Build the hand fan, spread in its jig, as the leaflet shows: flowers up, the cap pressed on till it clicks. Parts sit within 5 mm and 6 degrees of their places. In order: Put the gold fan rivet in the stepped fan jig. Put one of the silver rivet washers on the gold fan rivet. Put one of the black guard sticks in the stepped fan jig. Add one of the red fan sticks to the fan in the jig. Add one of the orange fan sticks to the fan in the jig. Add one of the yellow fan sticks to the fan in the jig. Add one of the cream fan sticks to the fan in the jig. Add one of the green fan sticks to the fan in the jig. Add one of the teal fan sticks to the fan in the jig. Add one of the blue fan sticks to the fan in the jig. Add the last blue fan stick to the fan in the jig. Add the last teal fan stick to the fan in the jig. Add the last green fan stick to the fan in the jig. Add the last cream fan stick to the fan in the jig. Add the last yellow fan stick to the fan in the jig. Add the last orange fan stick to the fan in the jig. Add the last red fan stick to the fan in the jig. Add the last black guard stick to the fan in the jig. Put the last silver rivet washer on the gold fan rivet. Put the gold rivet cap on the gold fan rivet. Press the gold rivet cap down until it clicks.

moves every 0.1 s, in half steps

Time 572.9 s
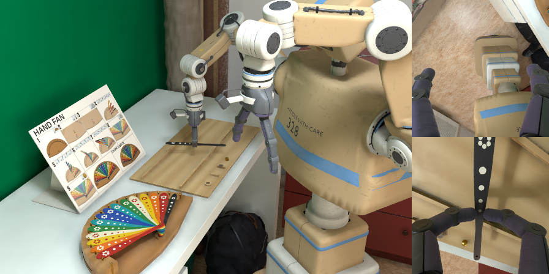C527 R488721664500600500493500600008t500487630i500512631e527617687 L525626481500600500456500590126t500575646i500426647e587564486

R468492381500476500500
R477490409500482500500
R486492443500488500500
R491492458500492500500
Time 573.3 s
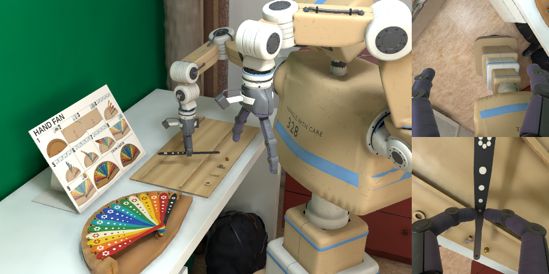C527 R483720647500600500481499598008t500487630i500512631e516630684 L525626482500600500456500590126t500575646i500426647e587564486

R491492460500492500500
R491492460500492500500
R493494460498492500500e469522478
R491494456498492500500e464512473
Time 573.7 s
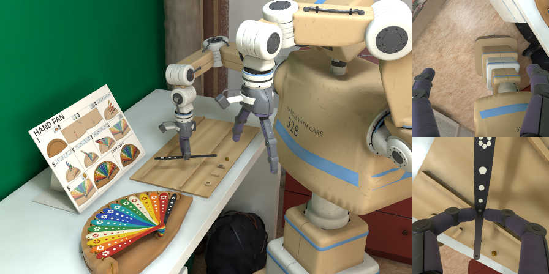C527 R481719638500600500475500597008t500487630i500512631e511636680 L525626482500600500456500590126t500575646i500426647e587563486

R487490447500490500500e455502466
R486488441502488500500e448492459
R484486440502488500500e449486455
R480484428500484500500e443488441
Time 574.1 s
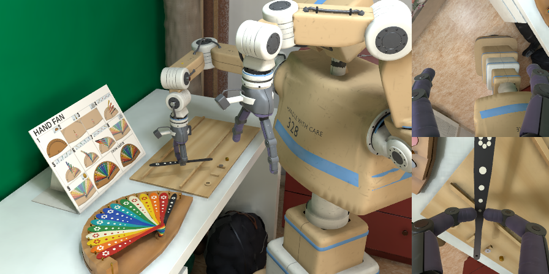C527 R477718626500600500466500594008t500487630i500512631e501635671 L525626481500600500456500590126t500575646i500426647e587563486

R475482400500480500500e431484417
R470484379500476500500e427470396
R467486373500474500500e433456381
R465488372498474500500e447448373
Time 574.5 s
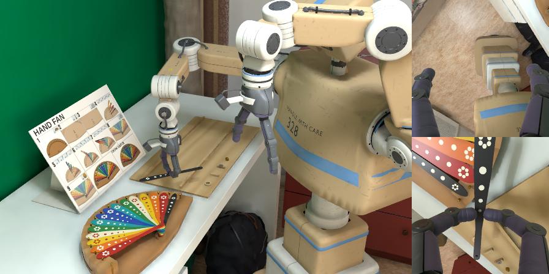C527 R470715601501600501450500587008t500487630i500512631e486629650 L525626481500600500456500590126t500575646i500426647e587563485

R465490374498474502500i500490494e460448365 Le495502503
R465494376500474502500e475464364
R467496375500474502500
R467494375498476502500
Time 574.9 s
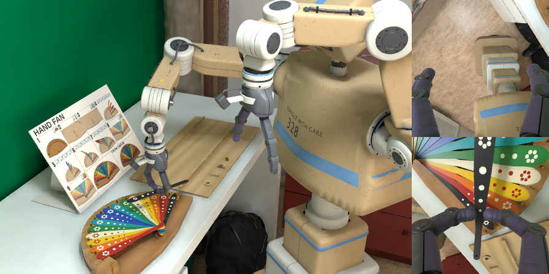C527 R462714574500600501435500576008t500487630i500512631e480621622 L525626481500600500456500590126t500575646i500426647e587563486

R470498381498476502500
R474498392498478502500
R479498409500482502500
R484498430500486502500
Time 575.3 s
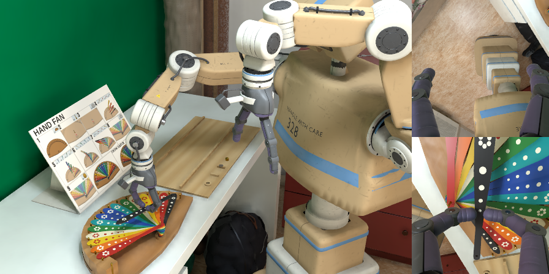C527 R456714552500600501424500565008t500487630i500511631e484623596 L525626481500600500456500590126t500575646i500426647e587563486

R490498454498490502500
R495498473498494502500
hold
hold
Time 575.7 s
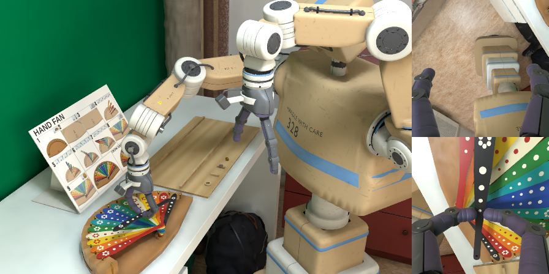C527 R454714547500600500422500562008t500487630i500512631e488625587 L525626481500600500456500590126t500575646i500426647e588563486

hold
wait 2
R504498503
R505498505
R505498507
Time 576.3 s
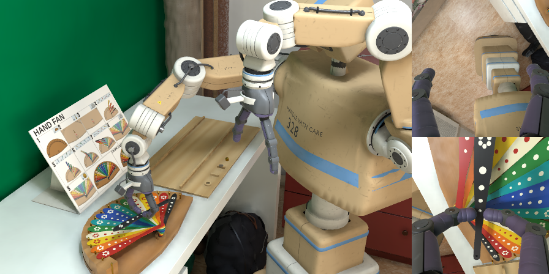C527 R454715547500600500422500562008t500487630i500512631e487625588 L525626481500600500456500590126t500575646i500426647e587563486

hold
hold
hold
B504503500
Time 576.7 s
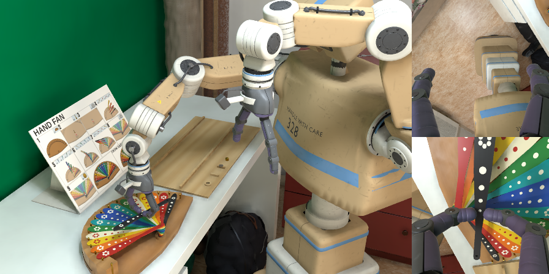C527 R454715548500600500422500562008t500487630i500512631e487625588 L525626481500600500456500590126t500575646i500426647e587563486

B512511500
B522520499
B527525499
B528525499
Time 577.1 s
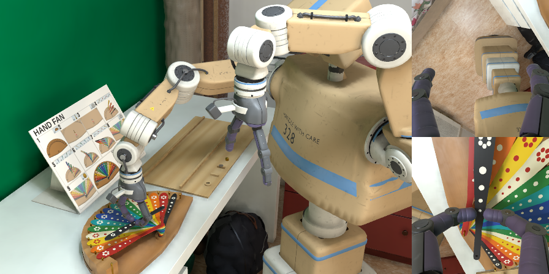C527 R450715536500600500422500563008t500487630i500512631e484625578 L520626469500600500456500590126t500575646i500426647e583564476

B523520499
R505494507500500500500 B513511500
R507494509
hold
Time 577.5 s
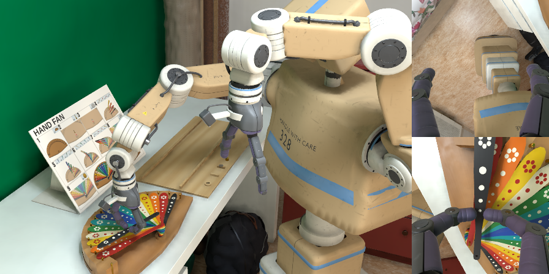C527 R447714530500600500422500563008t500487630i500512631e480624571 L518626464500600500456500590126t500575646i500426647e581563468

hold
hold
hold
hold
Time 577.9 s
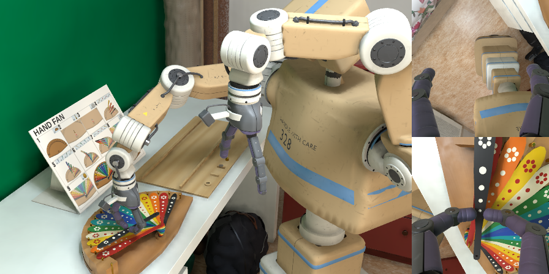C527 R447715530500600500422500563008t500487630i500512631e480625570 L518626463500600500456500590126t500575646i500426647e580563468

Rt500506497i500489493
hold
hold
hold
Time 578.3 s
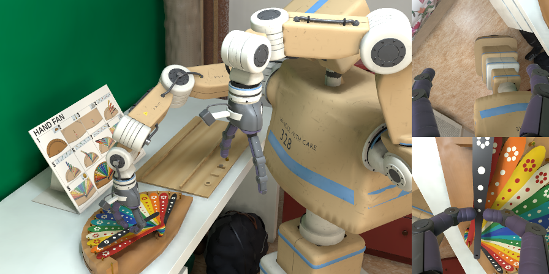C527 R447715530500600500422500563008t500486631i500511630e480625570 L518626464500600500456500590126t500575646i500426647e580563468

R506498499
R509500497
R511502496500498500500
R511502494i500491495
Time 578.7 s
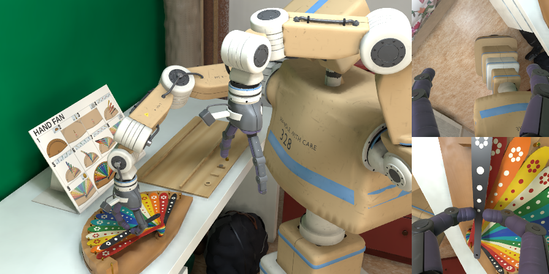C527 R448715529500600500422500562008t500486632i500510630e480625570 L518626464500600500456500590126t500575646i500426647e580563468

R511502494500498500500
R511502496
R513502496
R511504496500498500500
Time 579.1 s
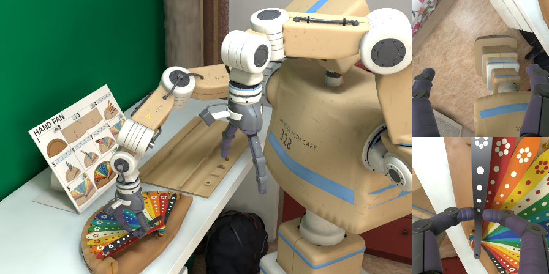C527 R450716528500600500421500561008t500486632i500510630e481626569 L518626464500600500456500590126t500575646i500426647e580563468

R511504496
R509504497
R506502499
R502504500t500508495i500492496
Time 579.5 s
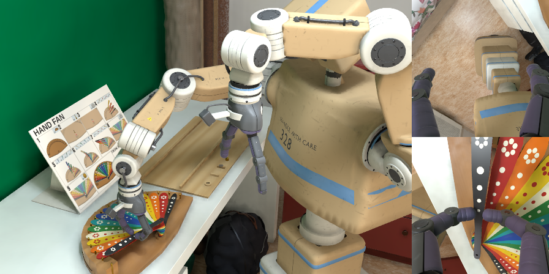C527 R451718527500600500421500561008t500486631i500510630e481627568 L518626464500600500456500590126t500575646i500426647e580563468

R502504502
R502506502
R504508503
R504508503
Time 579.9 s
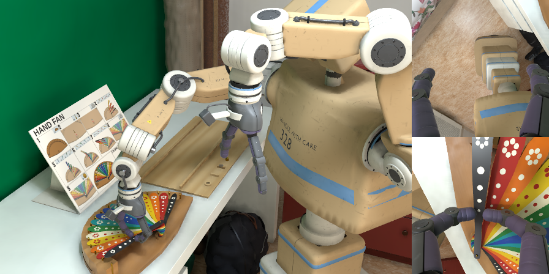C527 R451720527500600500421500561008t500486631i500511630e481628568 L518626464500600500456500590126t500575646i500426647e580563468

R504508503
R504508501
R504508501
R502506502
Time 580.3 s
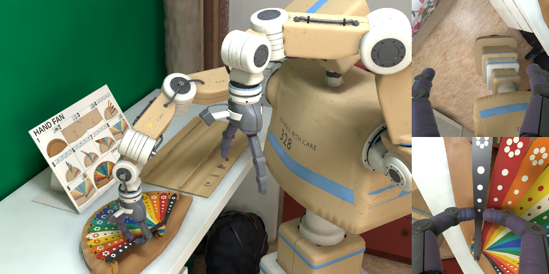C527 R451722527500600501421500561008t500486631i500511630e481630567 L518626464500600500456500590126t500575646i500426647e580563468

R502504502
hold
hold
Rt500507495i500493497
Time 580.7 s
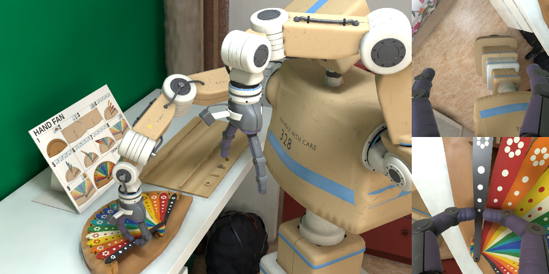C527 R451723527500600500421500561008t500487631i500511630e482630567 L518626464500600500456500590126t500575646i500426647e580563468

R504498503t500503498i500497499
Rt500499500i500501500
Rt500497500i500502499
Rt500495500i500505499
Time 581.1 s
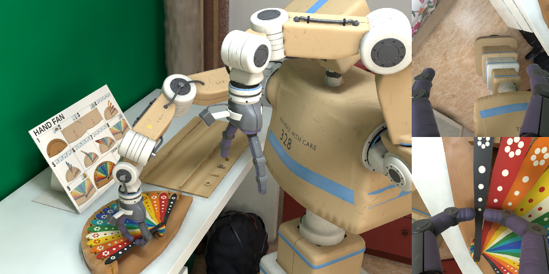C527 R451723527500600500421500561010t500485631i500512630e482630567 L518626464500600500456500590126t500575646i500426647e580563468

Rt500495500i500506500
hold
Rt500499499
hold
R504492503
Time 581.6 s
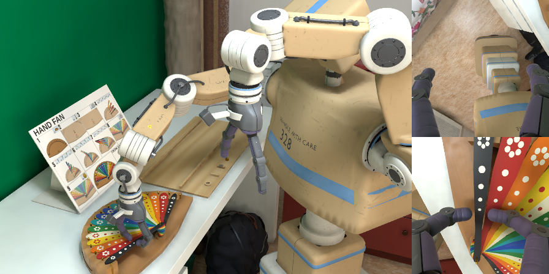C527 R451723527500600500421500561019t500481630i500517630e482630567 L518626464500600500456500590126t500575646i500426647e580563468

R504488503
R508482510500502500500
R514476523500506500500
R526474547500516500500
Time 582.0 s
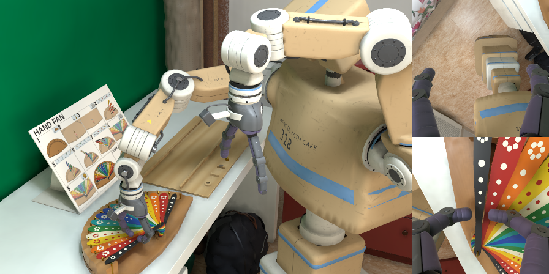C527 R452720529500600500422500562019t500481630i500517630e480627571 L518626464500600500456500590126t500575646i500426647e580563468

R538476574500524500500
R549482594498530500500
R560490612498536498500
R563496616500538498500
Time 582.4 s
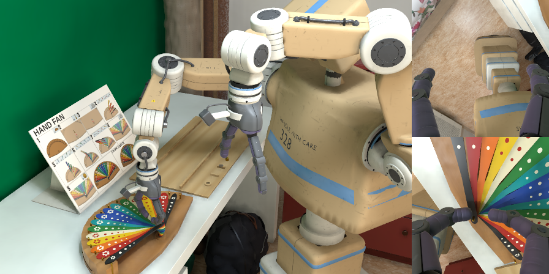C527 R462717548499600499437500577019t500481630i500517630e473624596 L518626464500600500456500590126t500575646i500426647e580563468

R564498621502538498500e500498616
R564498623502540498500e511488612
R566498623501540496500e523494614
R564498621501540496500e531500613
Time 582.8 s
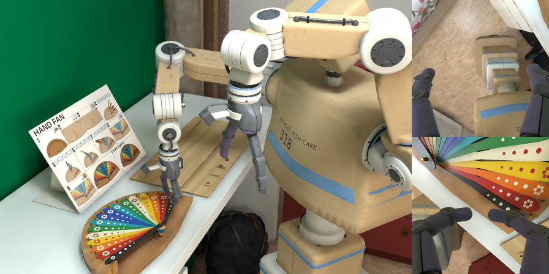C527 R475716573499600499461500592019t500481630i500517630e475623621 L518626464500600500456500590126t500575646i500426647e580564468

R562500622502540498500e543510615 Le494500499
R558500624502540498500
R548504624502540498500
R539504625502540498500
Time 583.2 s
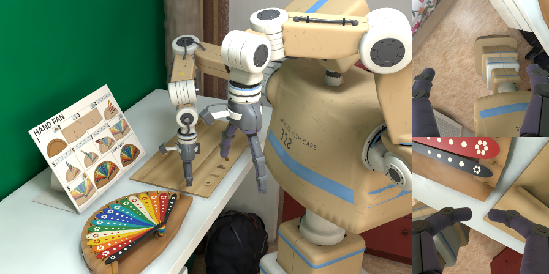C527 R486717599499600499489501599019t500481630i500517630e488626648 L518626464500600500456500590126t500575646i500426647e580563468

R539510628500538498500
R542514623500536498500
R549518614502536498500e635530576
R559520604502534498500e629506553
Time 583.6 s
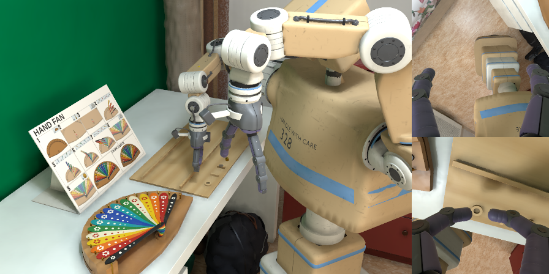C527 R495720625500600498517502599019t500481630i500517630e517635670 L518626464500600500456500590126t500575646i500426647e580563468

R568520597504532501500e627480540
R570518579504528501500e610468523 Le496502501
R566514564502524500500e594472510
R549510545502518500500
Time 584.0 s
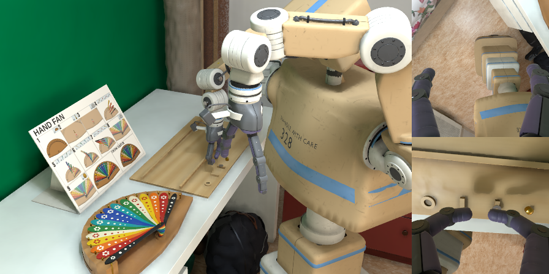C527 R509725643500600500538500593019t500481630i500517630e542630675 L518626464500600500456500590126t500575646i500426647e579564468

R533506530500512500500
R518502515500506500500
hold
R504498499
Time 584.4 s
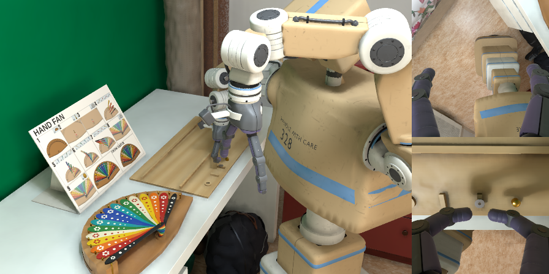C527 R513726647500600500543500590019t500481630i500517630e549629675 L518626464500600500456500590126t500575646i500426647e579564468

hold
hold
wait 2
R501496496
hold
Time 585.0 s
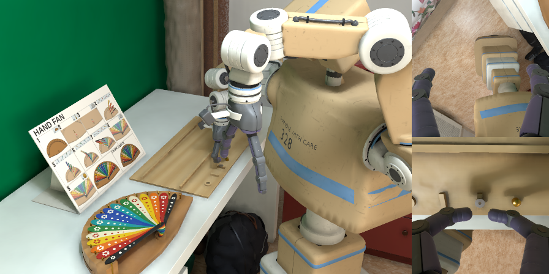C527 R513726647500600500543500590019t500481630i500517630e549629675 L518626464500600500456500590126t500575646i500426647e579564468

hold
R502498498
R502502500
R502508500
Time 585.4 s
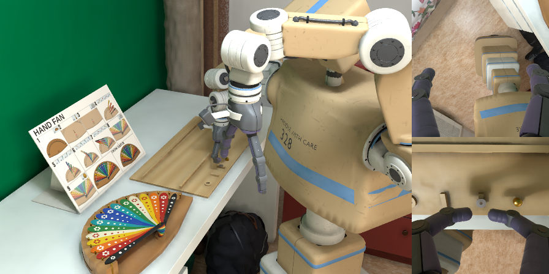C527 R513727647500600500543500590019t500481630i500517630e548629675 L518626464500600500456500590126t500575646i500426647e579564468

R502514500
R502518498
R502520498
R502520500
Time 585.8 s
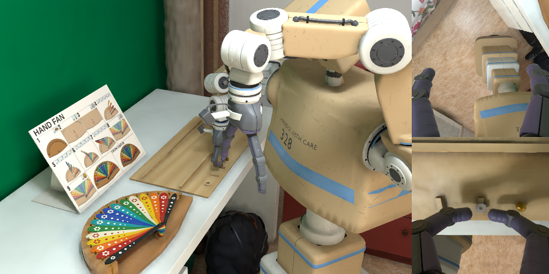C527 R513731647500600500543500590019t500481630i500517630e547630675 L518626464500600500456500590126t500575646i500426647e579564468

R502514500
R502508498
R502502498
Re508510499
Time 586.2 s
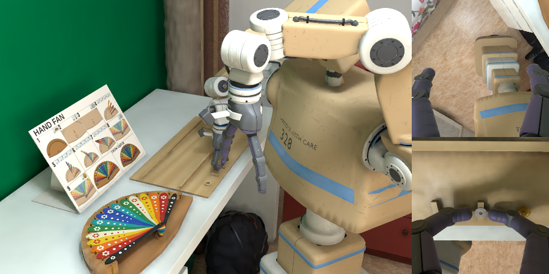C527 R513734647500600500543500590019t500481630i500517630e546631675 L518626464500600500456500590126t500575646i500426647e579564468

hold
hold
Rt500506500i500495500
hold
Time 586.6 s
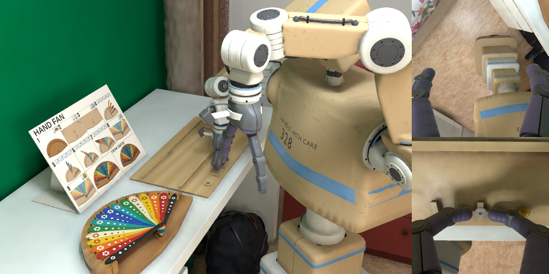C527 R513734647500600500543500590018t500482630i500517630e547632675 L518626464500600500456500590126t500575646i500426647e579564468

hold
Rt500499500i500499500
Rt500500498i500497498
Rt500502498i500495497
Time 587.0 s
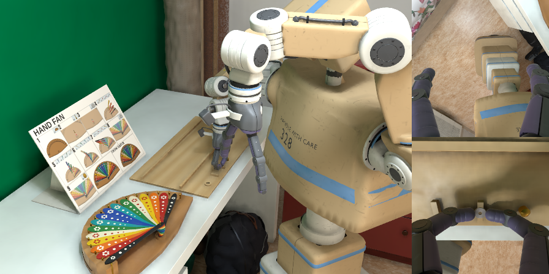C527 R513734647500600500543500590012t500485629i500513630e547632675 L518626464500600500456500590126t500575646i500426647e579564468

hold
Ri500496499
hold
hold
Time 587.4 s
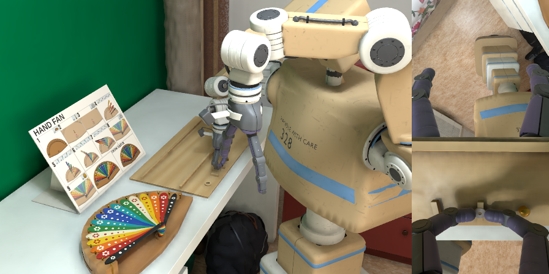C527 R513733647500600500543500590010t500486629i500513630e547632675 L518626464500600500456500590126t500575646i500426647e579564468

Rt500503499
R502494498
R500486498
R488474490
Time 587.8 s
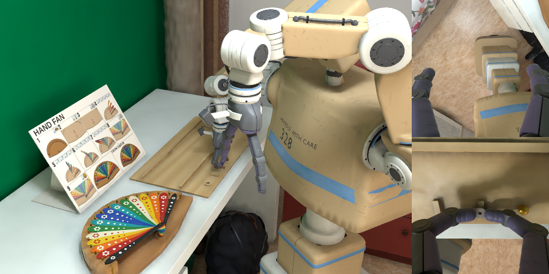C527 R513732647500600500543500590010t500486629i500513630e547632675 L518626464500600500456500590126t500575646i500426647e579564468

R474464477
R451456455i500495498
R434456436
R430462415
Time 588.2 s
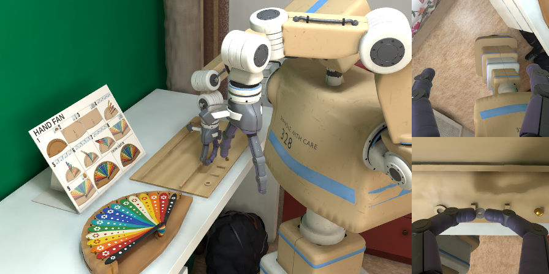C527 R501723636500600500543500590009t500486629i500512630e533631674 L518626464500600500456500590126t500575646i500426647e579564468

R431470397500502500500
R445476383
R461480373
R474484368e364504395
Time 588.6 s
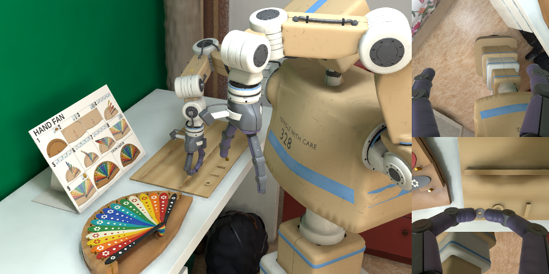C527 R490719610500600500543500590009t500486629i500512630e503633661 L518626464500600500456500590126t500575646i500426647e580563468

R483486365e374482375
R482488367e394462364
R477490366e416448353
R466496370e441464360
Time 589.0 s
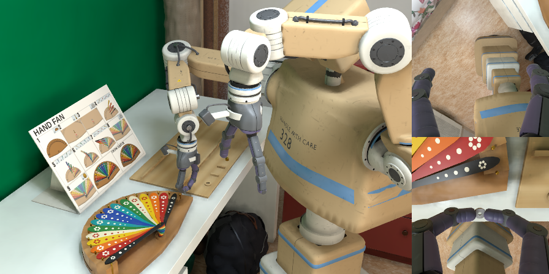C527 R485718582500600501544500590009t500486629i500512630e479626633 L518626464500600500456500590126t500575646i500426647e580563468

R457498375e461482372 Le495502503
R456498381
R457500385
R461502398
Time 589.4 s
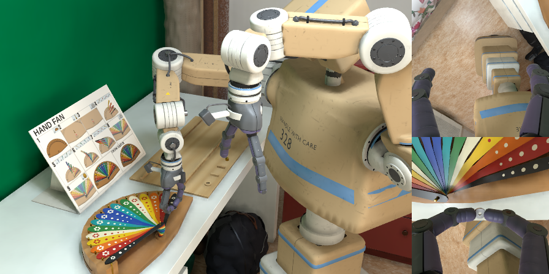C527 R475718557500600501544499590009t500486629i500512630e473624607 L518626464500600500456500590126t500575646i500426647e580563468

R466502413
R476502439
R486500463
R495498485
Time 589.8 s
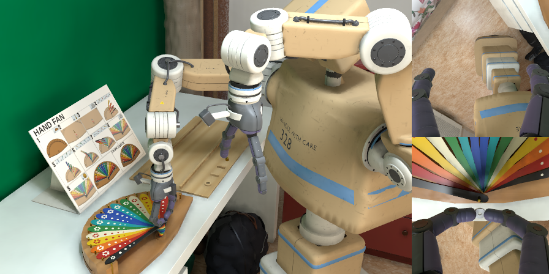C527 R470719546500600500544500590009t500486629i500512630e473625594 L518626464500600500456500590126t500575646i500426647e580563468

hold
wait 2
R502498500
hold
R497498504
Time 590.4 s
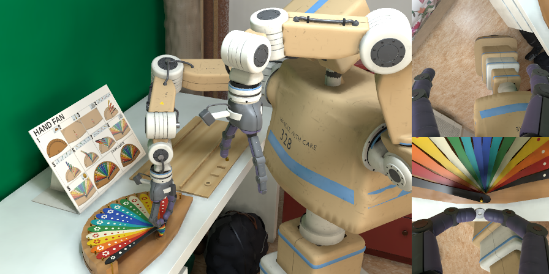C527 R470719546500600500544500590009t500486629i500512630e473625593 L518626464500600500456500590126t500575646i500426647e580563468

R495498505
R493500507
R493500507
R493500507
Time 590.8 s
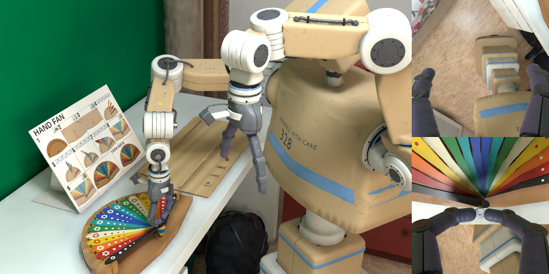C527 R468720547500600500544500590009t500486629i500512630e473626594 L518626464500600500456500590126t500575646i500426647e580563468

R493500505
R495502503
R500502502
R502502500
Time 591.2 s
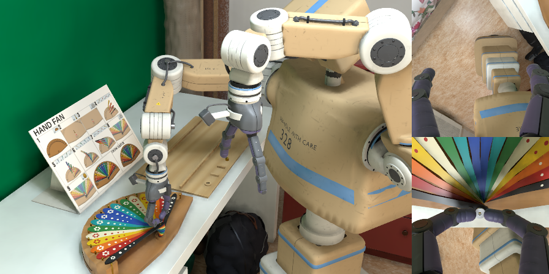C527 R466720548500600500544500590009t500486629i500512630e473626595 L518626464500600500456500590126t500575646i500426647e580563468

R504504501
R504506499
R502508500
R502506500
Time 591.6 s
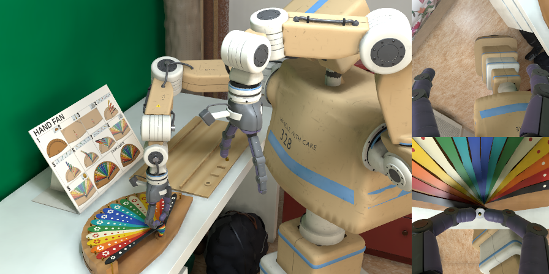C527 R466722548500600500544500590009t500486629i500512630e473627594 L518626464500600500456500590126t500575646i500426647e580563468

hold
hold
hold
hold
Rt500501500i500497499
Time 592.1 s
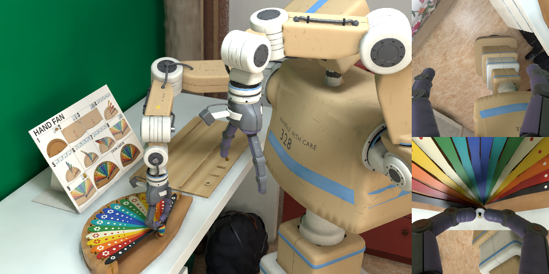C527 R466723548500600500544500590009t500486629i500512630e473628594 L518626464500600500456500590126t500575646i500426647e580563468

Rt500501500i500499500
Rt500498500i500502500
Rt500496500i500505500
hold
